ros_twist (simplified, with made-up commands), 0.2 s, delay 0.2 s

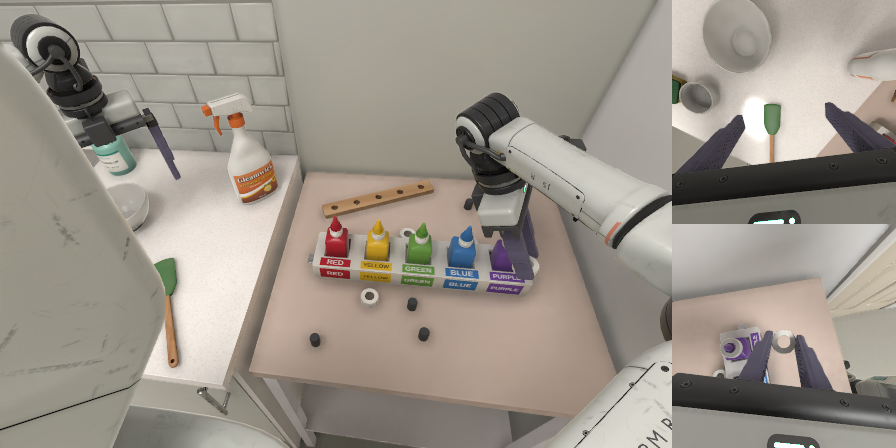R 465 -435 1037, -18 -44 -88, -93 36 1, 36. L 537 261 1098, 0 0 -100, 64 -77 0, 128. Base. Camera 98 -192 1538, 64 12 -76, 12 -99 -6

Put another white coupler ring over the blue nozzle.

right_twist: {linear: {x: 0.167, y: 0.128, z: -0.002}, angular: {x: -0.03, y: 0.00, z: 0.59}}
right_gripper: {position: 0.023}
left_twist: {linear: {x: 0.000, y: 0.000, z: 0.000}, angular: {x: 0.00, y: 0.00, z: 0.00}}
left_gripper: {position: 0.128}
cmd_vel: {linear: {x: 0.000, y: 0.000}, angular: {z: 0.00}}
